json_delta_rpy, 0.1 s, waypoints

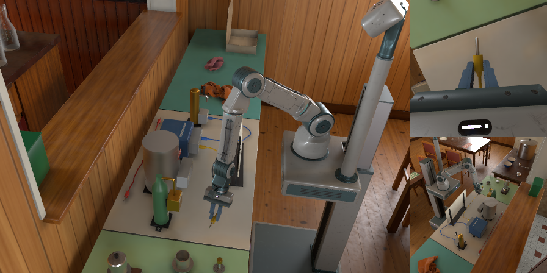R 429 305 818, 9 30 -95, 97 -22 2, 17. Base. Camera 332 1399 2045, 11 -80 -60, -99 -15 3

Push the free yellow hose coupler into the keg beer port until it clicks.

{"arm": {"position": {"x": 24.0, "y": -67.5, "z": 15.4}, "rotation": {"roll": -1.6, "pitch": -0.6, "yaw": -27.0}, "grip": 0.00}, "base": {"forward": 0.3, "left": 0.0, "turn_left": 0.0}}
